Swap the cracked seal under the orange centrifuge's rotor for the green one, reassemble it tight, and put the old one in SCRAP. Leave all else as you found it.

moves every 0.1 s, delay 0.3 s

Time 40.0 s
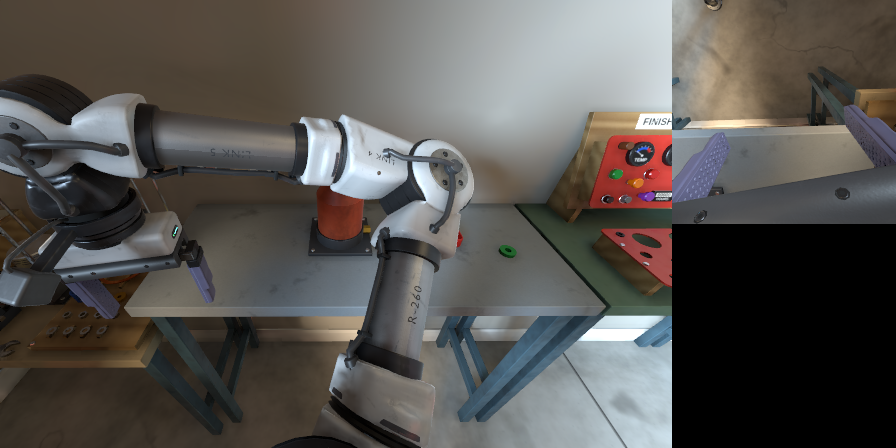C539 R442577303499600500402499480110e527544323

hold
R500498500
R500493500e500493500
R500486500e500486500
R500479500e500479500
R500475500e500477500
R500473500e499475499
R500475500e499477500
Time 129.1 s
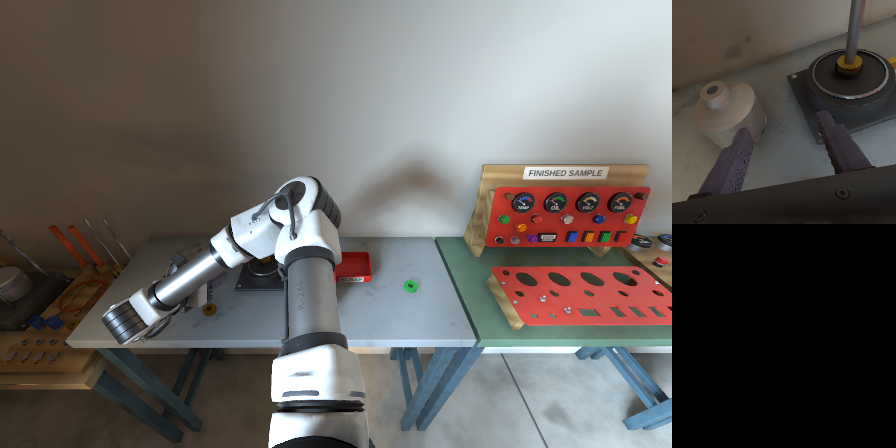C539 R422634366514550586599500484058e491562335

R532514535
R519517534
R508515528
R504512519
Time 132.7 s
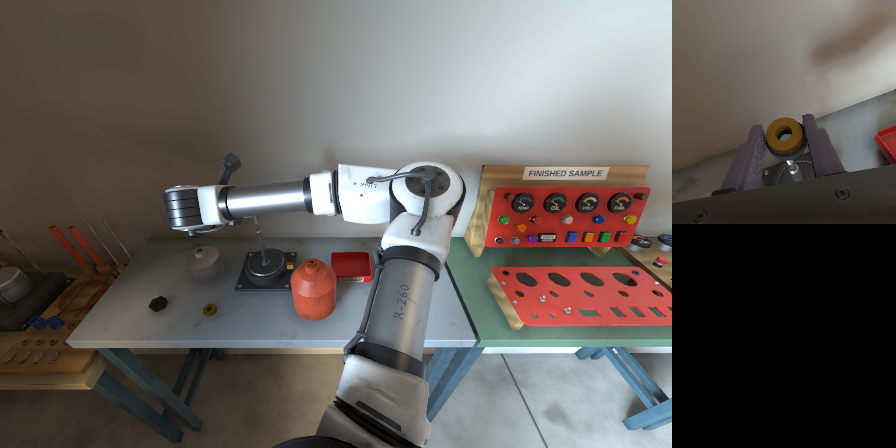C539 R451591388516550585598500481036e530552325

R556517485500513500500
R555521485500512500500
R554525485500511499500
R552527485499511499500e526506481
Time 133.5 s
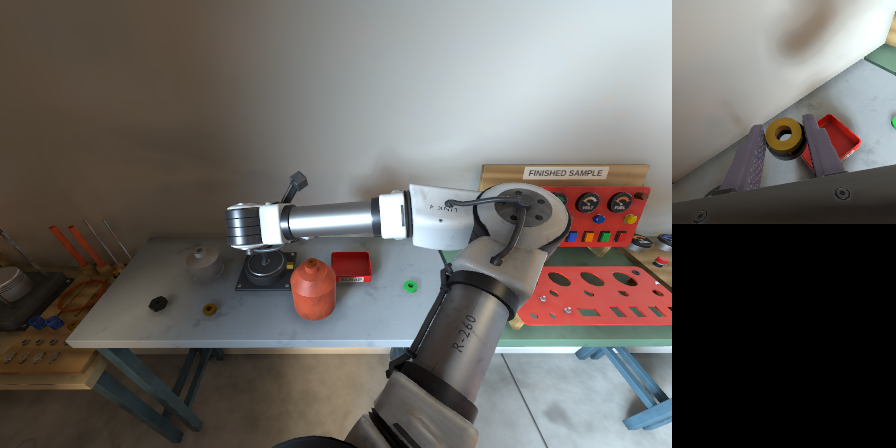C539 R491598377541550576588500452036e553553310

R545536487500510500500e521515483
R544538487500510500500
R542540487500510500500
R539542487499510500500e510511491
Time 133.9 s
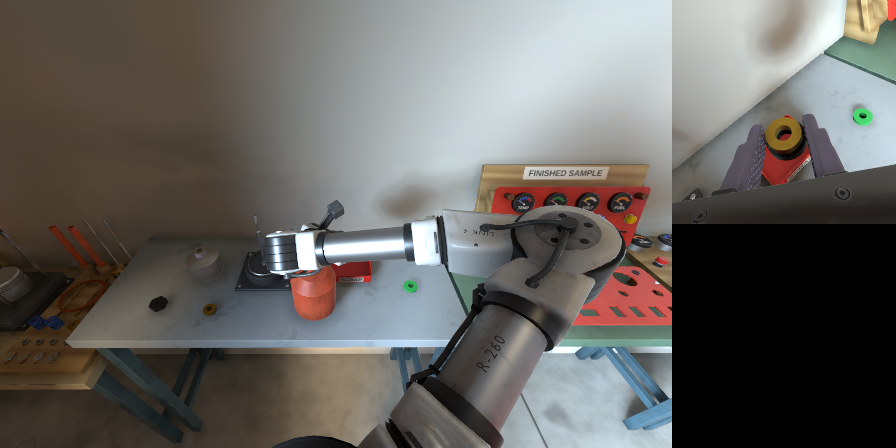C539 R511610371551550570580500441036e562556302

R536545488499509500500e504505496
R532546490500508500500e504511499
R526548492500506500500e505523501
R519547494500504500500e504528503
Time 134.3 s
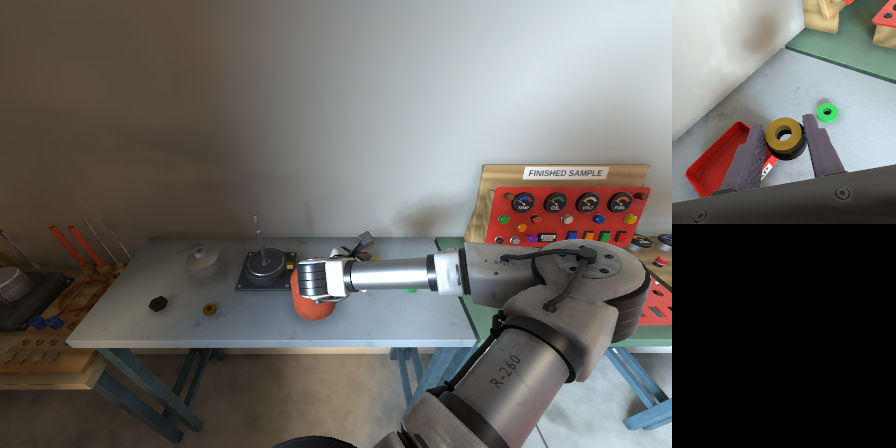C539 R528626366560550562572500430036e569562297

R510539496
R503528498
R500518499
R499511500
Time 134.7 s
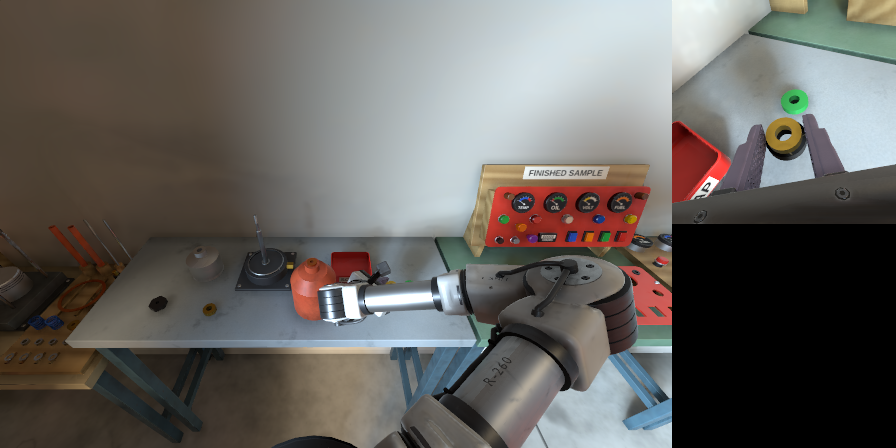C539 R539645363566550556565500424036e570569297

hold
hold
R500502500
R500501500498500501512
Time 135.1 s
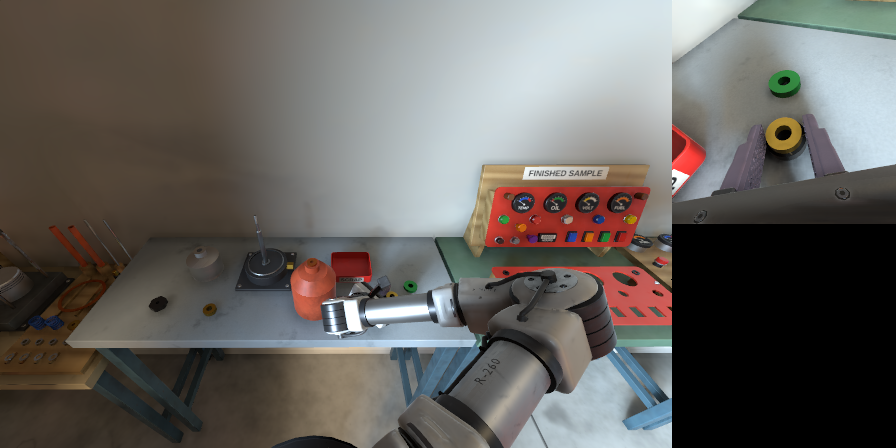C538 R540654363566549556565501424036e570576299

hold
R499500500499500500500
hold
hold
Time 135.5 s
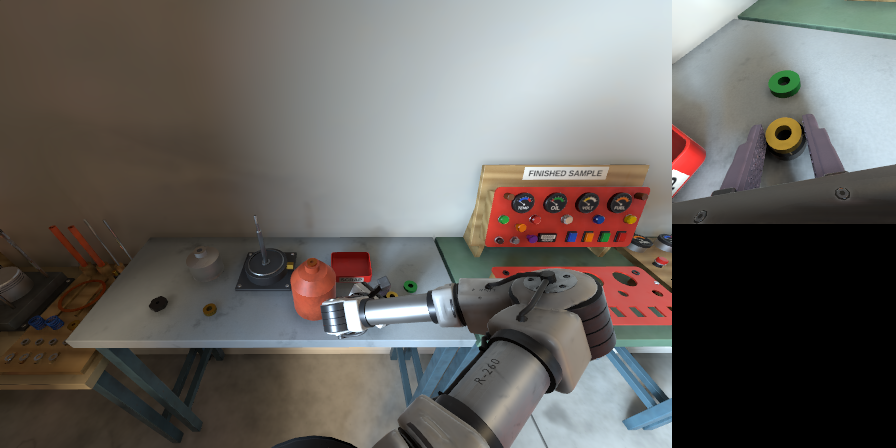C538 R540654363566549556565501424036e570575299

hold
hold
R500498500
R500496500
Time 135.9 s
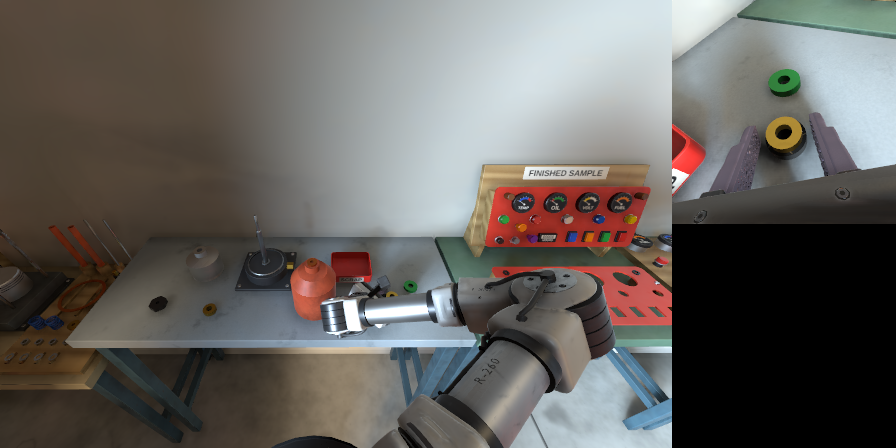C539 R539654362566550556565500424048e570575299

R501494500
R501494500
R500496500
hold
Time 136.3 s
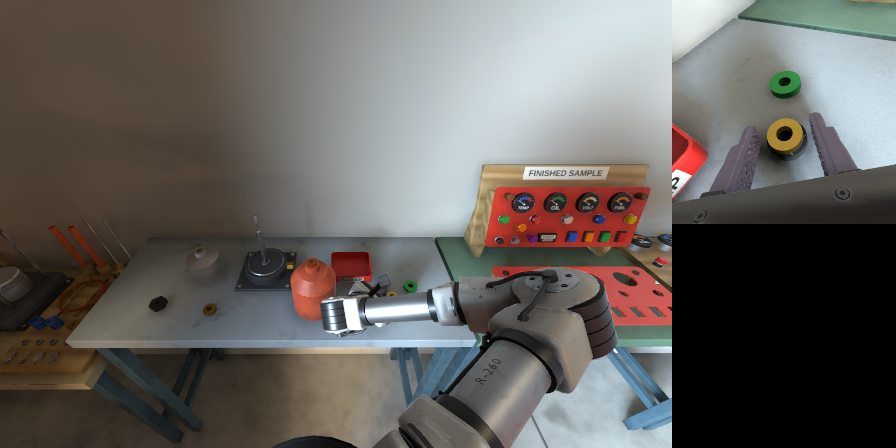C539 R539653363566550556565500424048e570575299

hold
R500500500500500500471
hold
hold
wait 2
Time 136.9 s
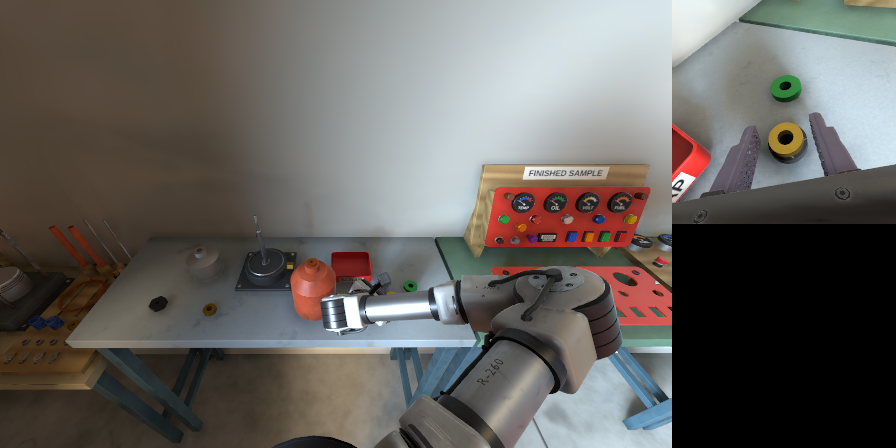C539 R540651363566550556565500424048e570574298

hold
hold
hold
R501496501
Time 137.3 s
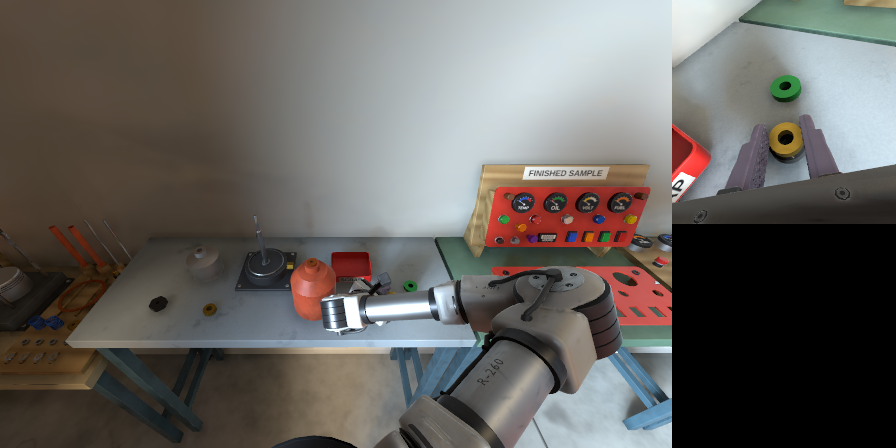C539 R540651363566550556565500424030e570574298

R504492503
R513490509
R523492515
R529496520
R529501520e505492491
R524506517
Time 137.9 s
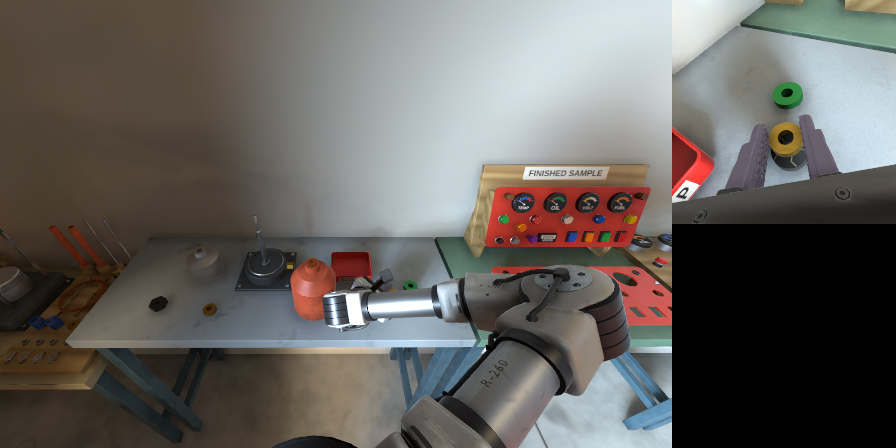C539 R542649364566550556565500424030e571572297

R518509512
R510510506
R503507502
R500504500
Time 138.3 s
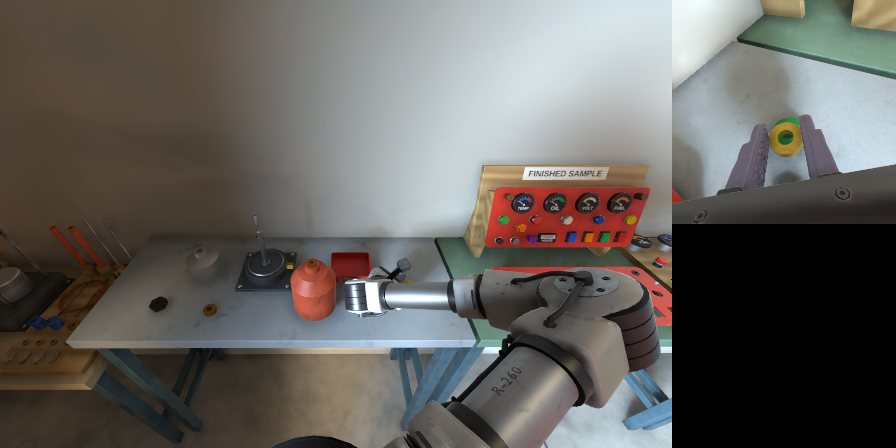C539 R552649372566550556565500424030e573569293

hold
hold
R499501500
R499500500499500501517
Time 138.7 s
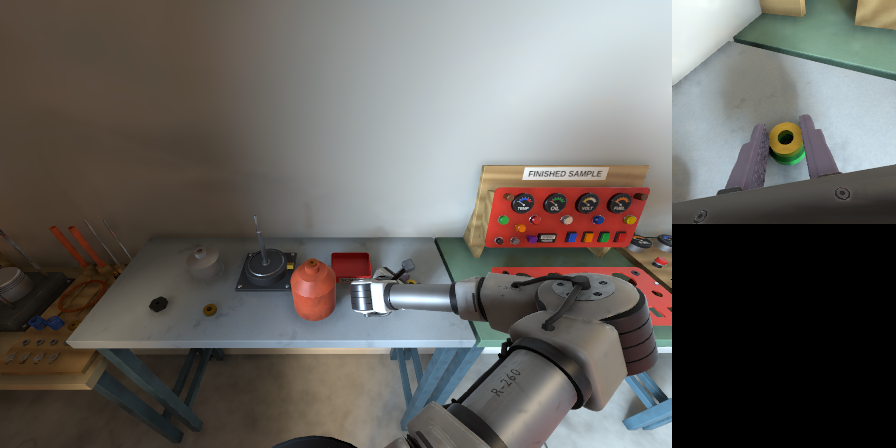C538 R555652373566550556565500424030e573571293

hold
R500500499500500500500
hold
hold
hold
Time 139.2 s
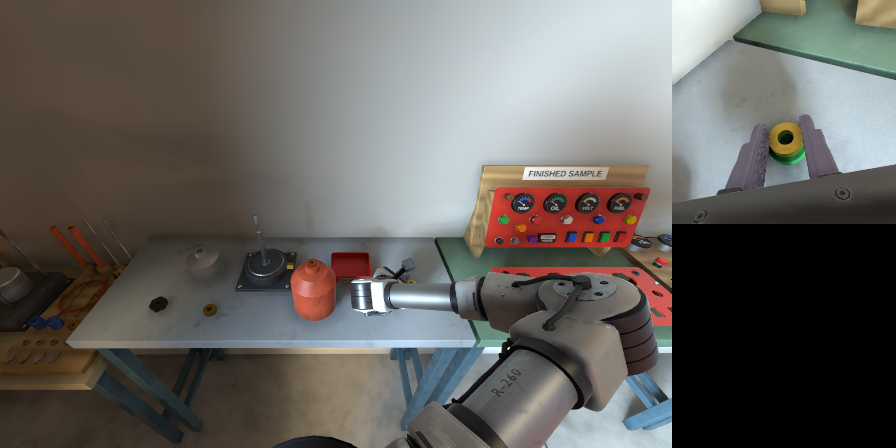C539 R555651373566550556565500424034e573571293

hold
R500502500
R499505500
R499506500
R500505500
R500503500
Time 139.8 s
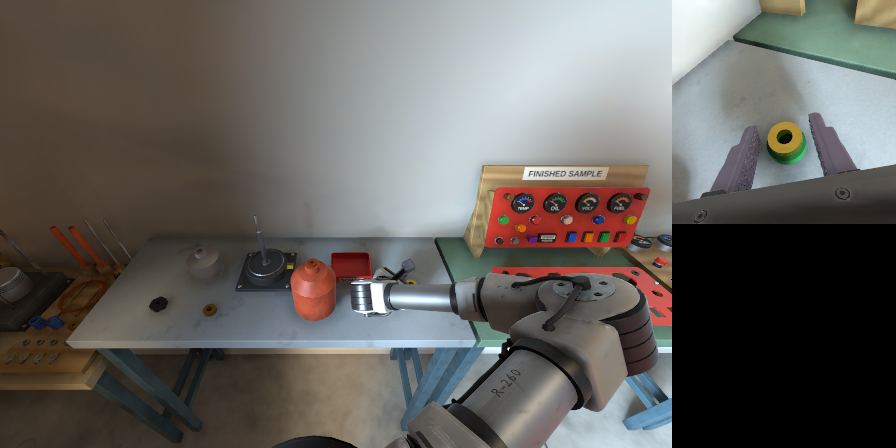C539 R555652373566550556565500424047e573571293

hold
hold
R500500500500500500478
hold
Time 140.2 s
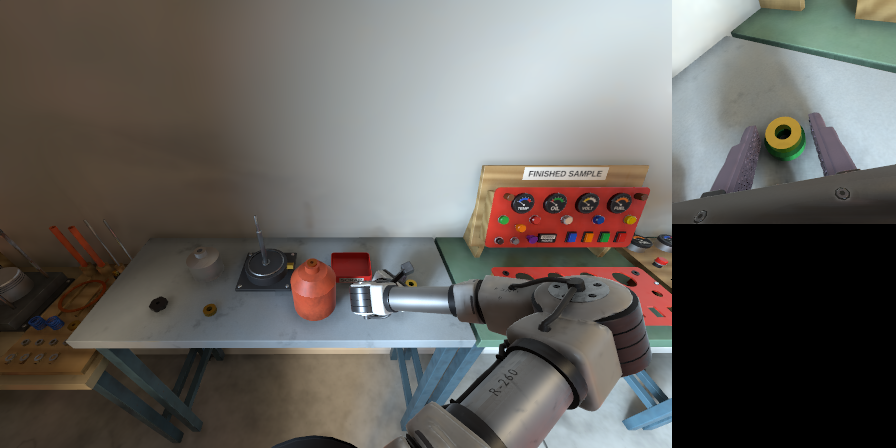C539 R555654373566550556565500424047e573573293

hold
hold
hold
hold
hold
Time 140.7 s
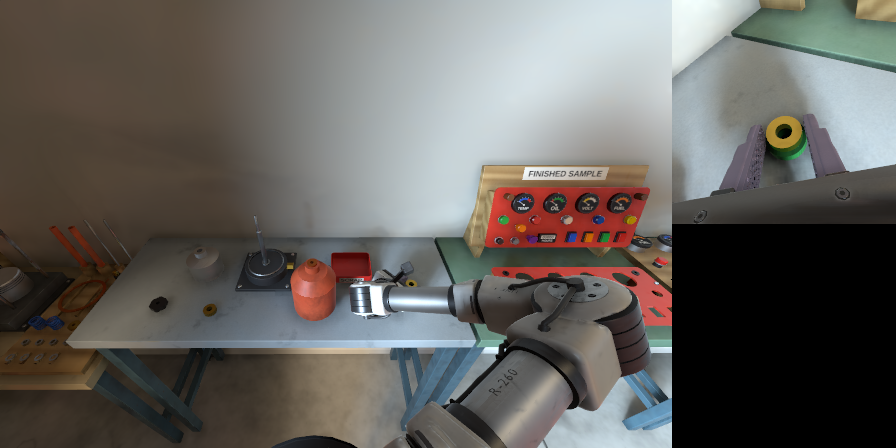C539 R555654373566550556565500424037e573573294

hold
R500494501
R499487501
R494475501500499500500
R486466502500497500500e496475498
R474460504500495500500e493471501
R464459506500493500500e490473505
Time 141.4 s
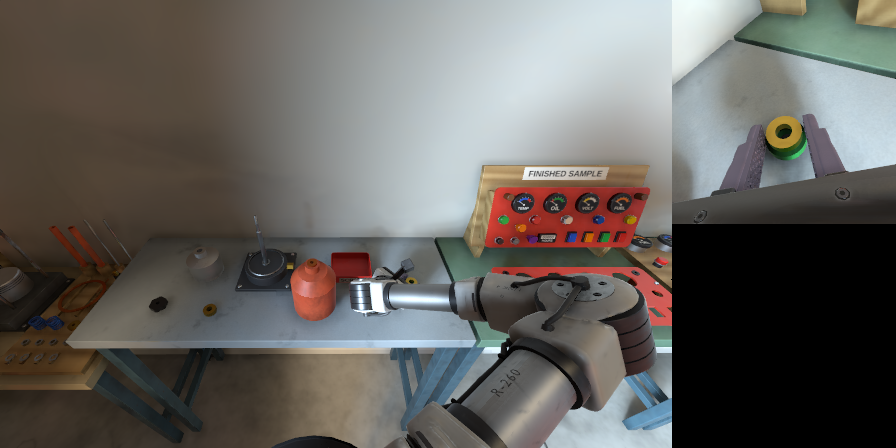C539 R554651373566550556565500424037e573571293

R457461507500491500500e488478508
R454463508500490500500e486479510
R452466509500490500500e484481512
R451468509500491500500e485487514
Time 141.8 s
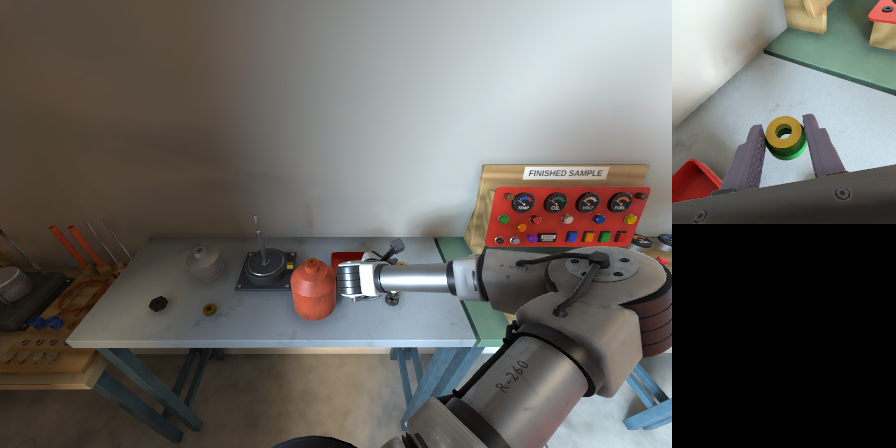C539 R543635375562550561570500429037e571561293

R449470508500491500500e489502516
R448470508500491500500e488504518
R448472508500491500500e484498519
R448473509501491500500e476490521
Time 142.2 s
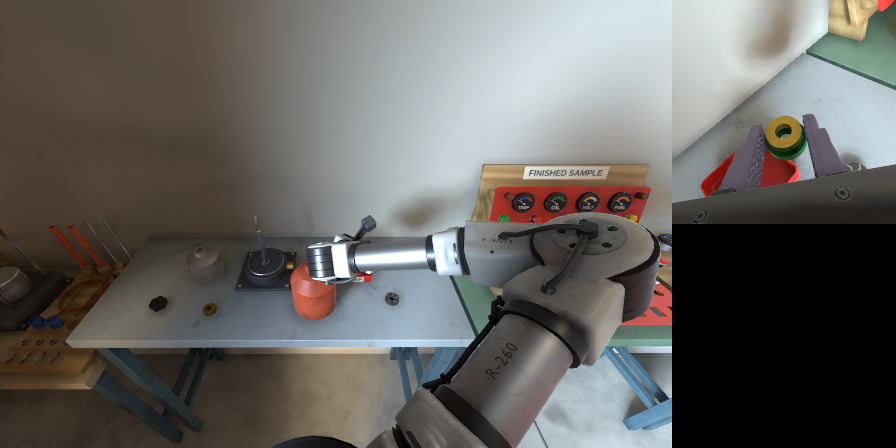C539 R524621378553550568579500439037e565553298

R447475508501490500500
R446476508500490500500
R446476508500491500500
R445477508500491500500e473502523
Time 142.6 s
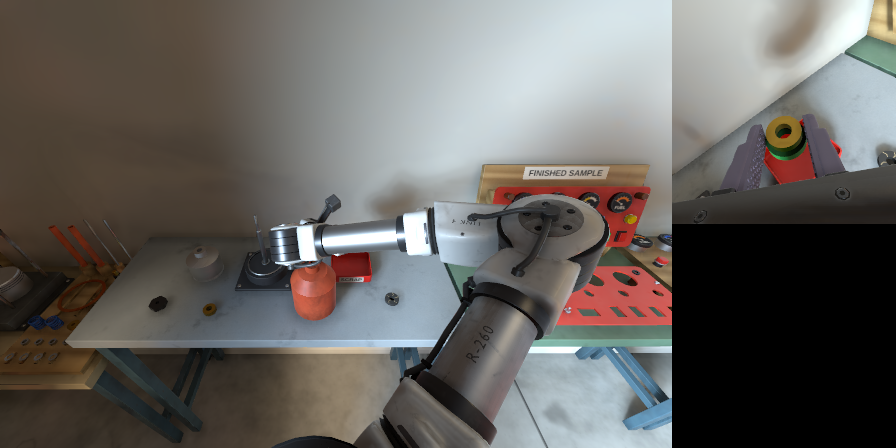C539 R503610381544550575586500449037e558553305

R444480508500490500500e474510524
R443482508500489500500
R442484509501488500500
R443487508501488500500
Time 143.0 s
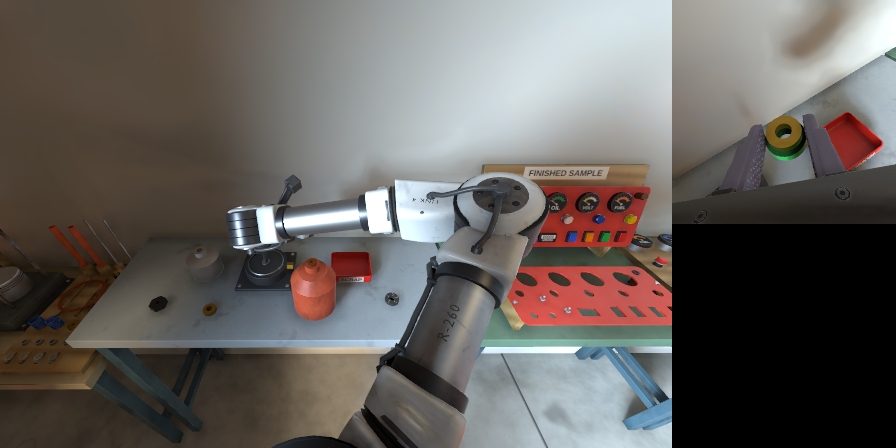C539 R481600384534550579592499461037e548551314

R449494507500489501500
R457500506500491501500
R473506504500494500500
R486509502
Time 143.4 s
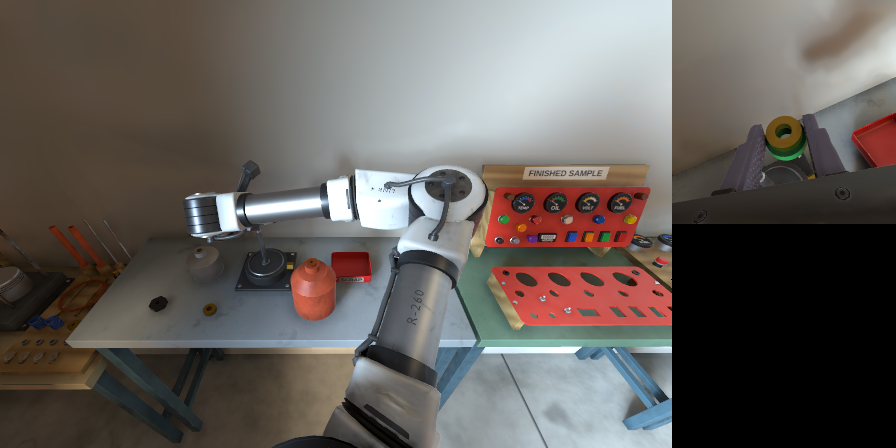C539 R458595387521550584597500476037e535552323

R496507500
hold
hold
R500504499
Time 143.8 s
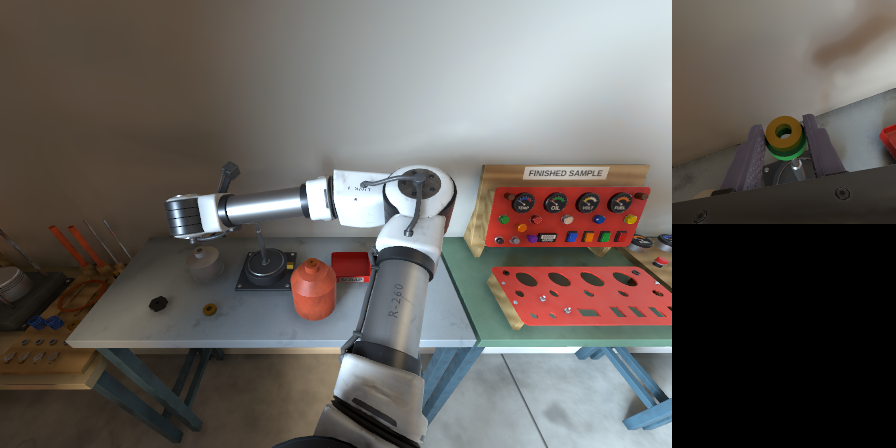C539 R448597389515550585599500483037e528554327

R500509499
R500514499
R500516499
R500519499
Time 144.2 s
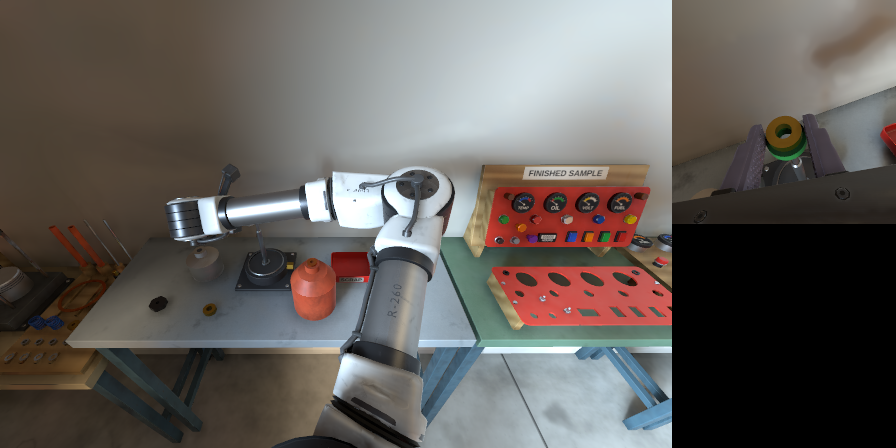C539 R448598389515550585598500483037e528555327

R500521500
R500523501500499500500
R500524500
R500524500e498509503
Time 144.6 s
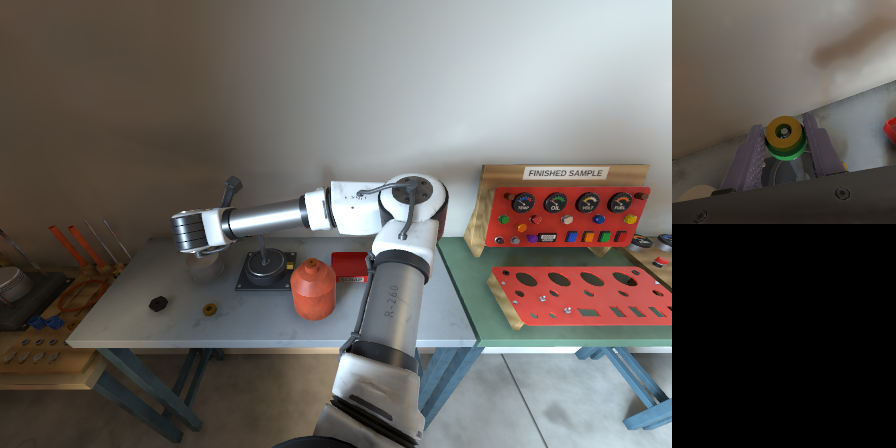C539 R448605388515550585598500483037e527558328

R500526500
R500535500
R499546500
R499551499
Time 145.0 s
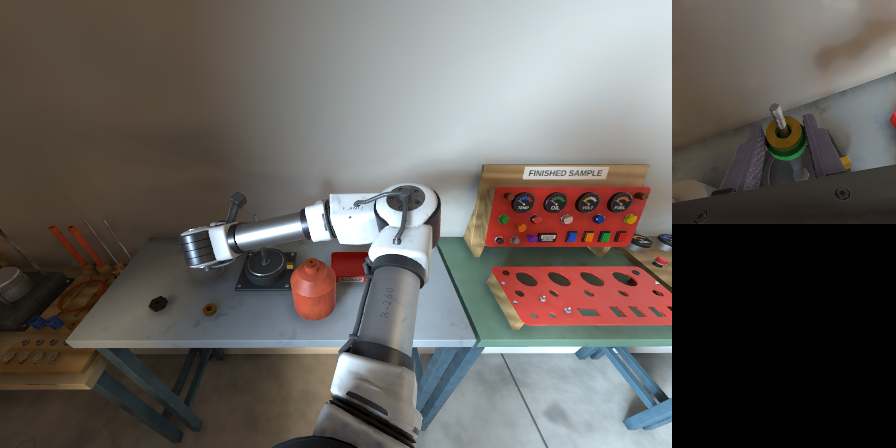C538 R448614389515549586599500483037e527562330

R499549499
R500541499e494520504
R500533499
R499524499
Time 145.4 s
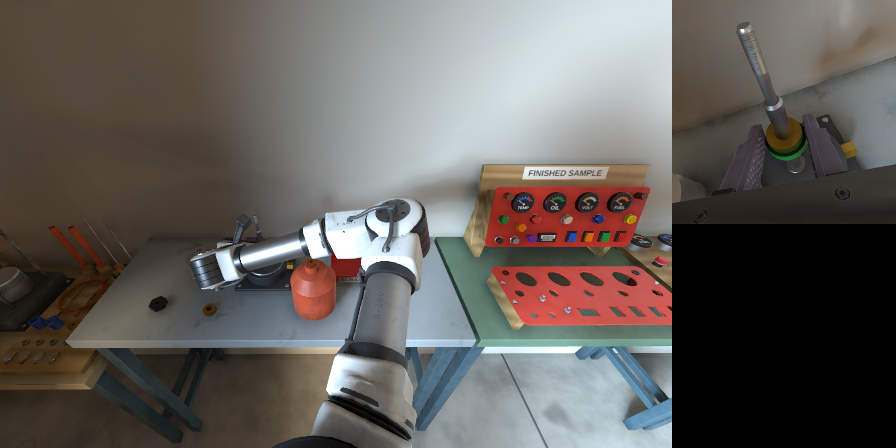C538 R448629389515549586599500483037e525570332

R499518499
R499515499
R499514499
R499513499
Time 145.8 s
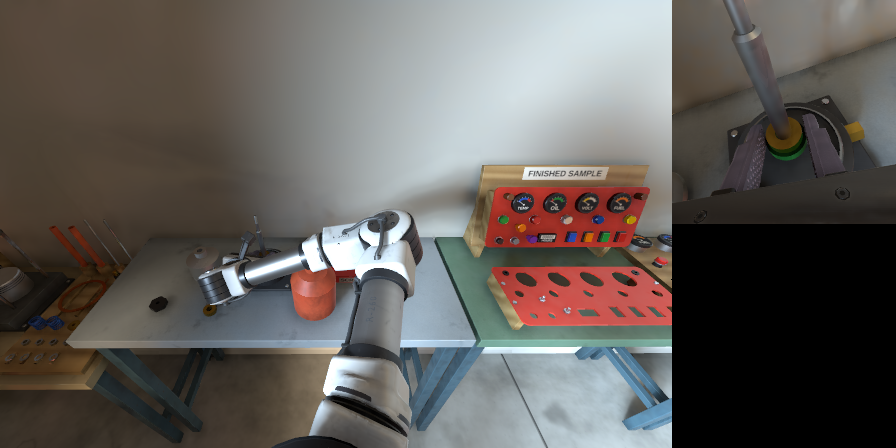C538 R448640389515549586599500483037e523577333

R499512499
hold
hold
R499510499
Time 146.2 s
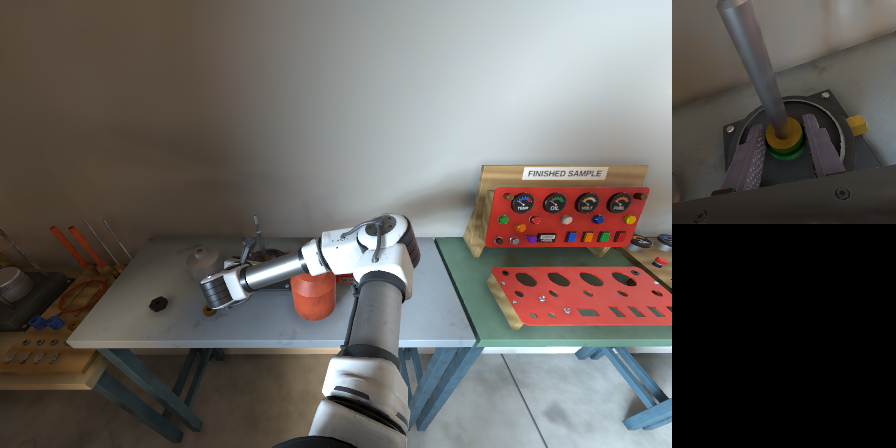C538 R448643389515548586599500483037e522579334

R499507499
R499504499
R499502499497499500513
R499501499
hold
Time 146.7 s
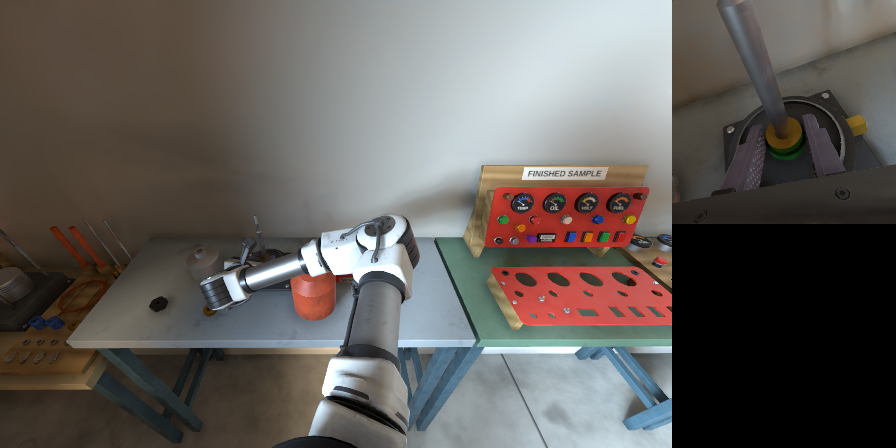C538 R448643389515548586598500483037e522580334

hold
hold
hold
hold
